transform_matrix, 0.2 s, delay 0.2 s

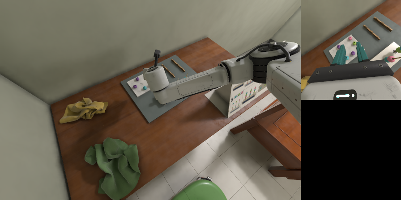R 896 -78 182, 69 -34 -64, -44 -90 0, 35. Base. Head -30 60. Camera 500 162 667, 43 -25 -87, -50 -87 0
matrix: 0.573 -0.436 0.694 0.896 -0.278 -0.900 -0.336 -0.078 0.771 0.000 -0.637 0.182; gripper: 0.035
base: 0.000 0.000 0.000
head: -0.525 1.047

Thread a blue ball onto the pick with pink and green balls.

matrix: 0.579 -0.436 0.689 0.914 -0.281 -0.900 -0.333 -0.042 0.765 -0.001 -0.644 0.093
